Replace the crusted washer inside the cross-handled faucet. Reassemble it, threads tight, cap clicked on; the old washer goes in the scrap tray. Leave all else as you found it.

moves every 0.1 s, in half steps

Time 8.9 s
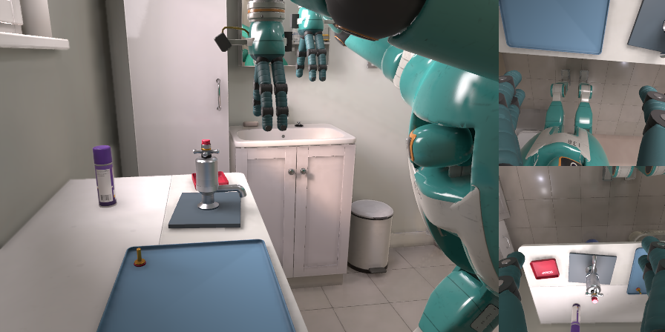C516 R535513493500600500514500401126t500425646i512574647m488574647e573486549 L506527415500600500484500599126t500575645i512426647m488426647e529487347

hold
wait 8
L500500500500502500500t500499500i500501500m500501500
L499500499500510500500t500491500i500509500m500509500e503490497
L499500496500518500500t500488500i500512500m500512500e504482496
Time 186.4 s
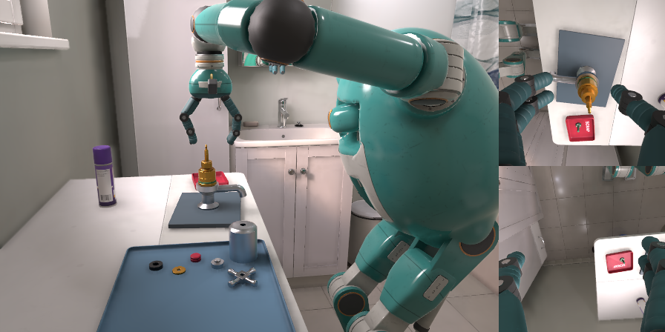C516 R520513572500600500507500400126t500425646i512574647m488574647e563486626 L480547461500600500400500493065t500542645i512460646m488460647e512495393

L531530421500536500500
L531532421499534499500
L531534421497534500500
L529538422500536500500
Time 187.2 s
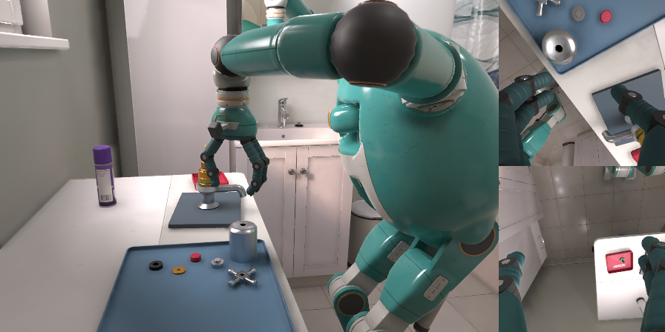C516 R520513572500600500507500400126t500425646i512574647m488574647e563486626 L493563427500600500411500546065t500542645i512460646m488460647e536500366

L518538451500536500500
L515532462500536500500
L511528474500536500500
L506522483499534501500e510496496
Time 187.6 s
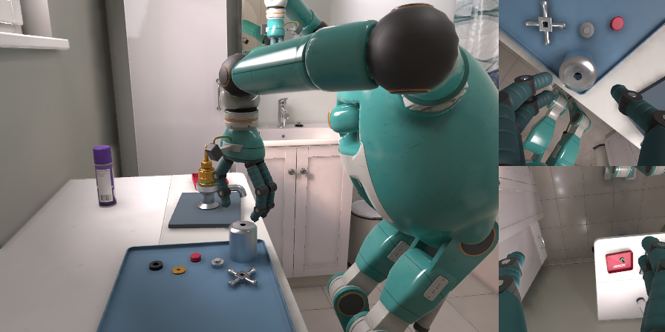C516 R520513572500600500507500400126t500425646i512574647m488574647e563486626 L496571418500600501427500569065t500542645i512460646m488460647e544502361

L503516492499532501500e504496499
L500506497500520500500
hold
hold
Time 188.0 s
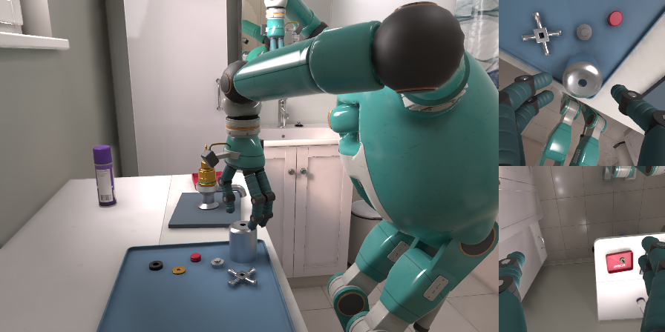C516 R520513572500600500507500400126t500425646i512574647m488574647e563486626 L497573417500600500439500579065t500542645i512460646m488460647e545501361

L500500500500500500500
hold
L501502501
L501510501
L501520501
L500530500
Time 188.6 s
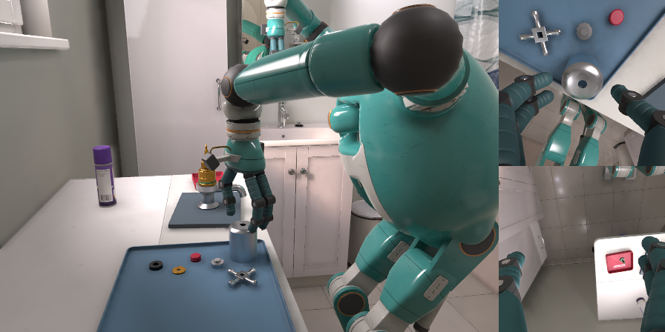C516 R520513572500600500507500400126t500425646i512574647m488574647e563486626 L497575417500600500439500579065t500542645i512460646m488460647e544502361

L500534500
L500530500
L500524500t500496500i500504500m500504500
L500516500t500495500i500505500m500505500
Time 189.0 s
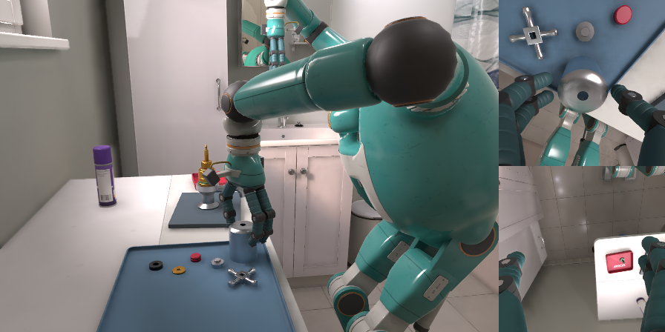C516 R520513572500600500507500400126t500425646i512574647m488574647e563486626 L497581417500600500439500579064t500541645i512460646m488460647e543505361

L500512500t500495500i500505500m500505500
Lt500495500i500505500m500505500
Lt500495500i500505500m500505500
Lt500495500i500505500m500505500
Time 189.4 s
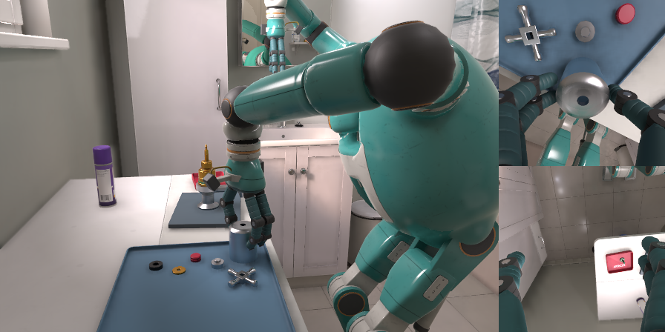C516 R520513572500600500507500400126t500425646i512574647m488574647e563486626 L497583417500600500439500579052t500535645i512466646m488466647e543506361

Lt500495500i500505500m500505500
Lt500501500i500500501m500505500
Lt500501500m500501500
Lt500493499i500505499m500504499
Lt500485497i500511498m500509498
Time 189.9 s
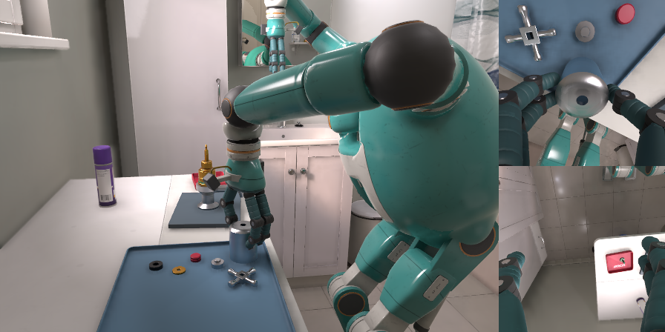C516 R520513572500600500507500400126t500425646i512574647m488574647e563486626 L497583417500600500439500579046t500533646i512469647m488470647e543506361

L500498500500502500500t500480495i500514497m500513497
L500486500500508500500i500514497
L499470501500516500500t500482495i500515496m500515496
L498452504500526500500
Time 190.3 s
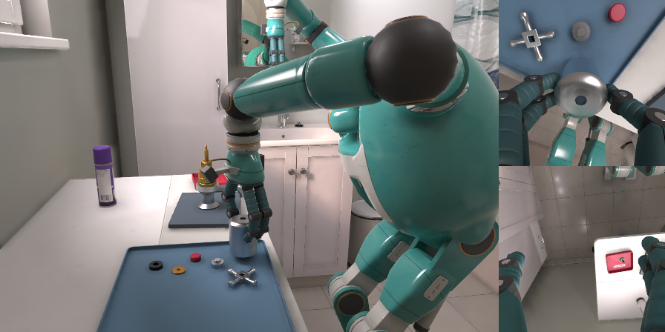C516 R520513572500600500507500400126t500425646i512574647m488574647e563486626 L497578417500600500446500584044t500531645i512469647m488471647e543505361

L498438507500532500500
L495424515500532500500
L490412525500532500500
L485408538499534499500e468472521
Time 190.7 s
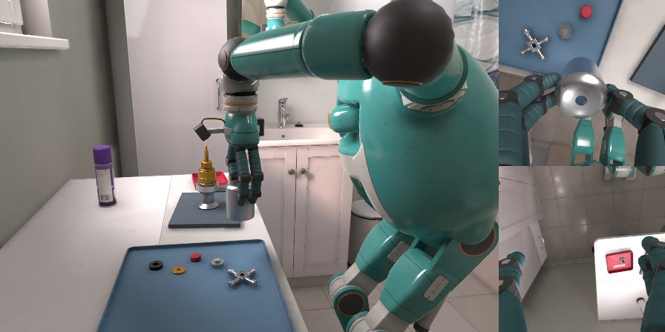C516 R520513572500600500507500400126t500425646i512574647m488574647e563486626 L495561421500600500469500595044t500531645i512469647m488471646e542500362

L482410549499534499500e455472530
L477418561500532500500e444476540
L473426568500532500500e438480548
L469434576500534500500e432482559
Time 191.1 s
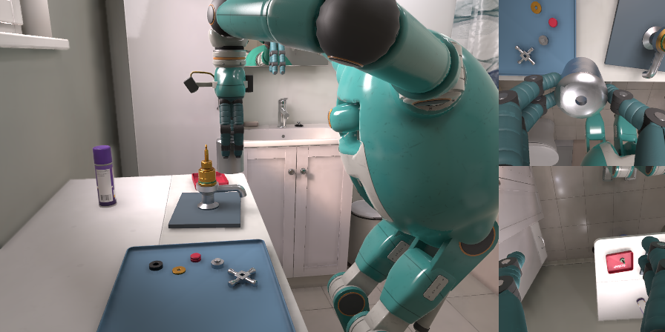C516 R520513572500600500507500400126t500425646i512574647m488574647e563486626 L491545433500600500490500600044t500531645i512469647m488471646e531494371

L468444583500532500500e433480569
L466454590500532500500e434480576
L466464593500532500500
L464478595500532500500
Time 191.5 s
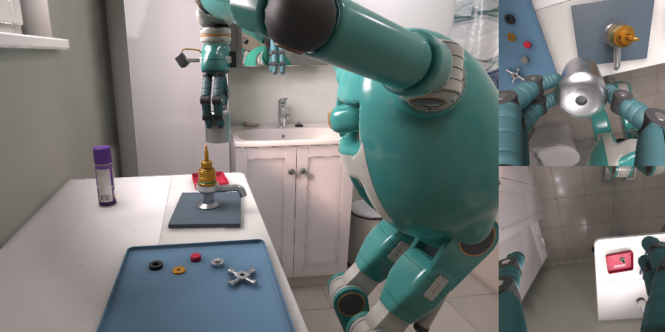C516 R520513572500600500507500400126t500425646i512574647m488574647e563486626 L482534456501600500519500598044t500531645i512469647m488471646e517491388

L464486595501534501500
L469502585501534501500
L472516571501532501500
L479528549501532501500
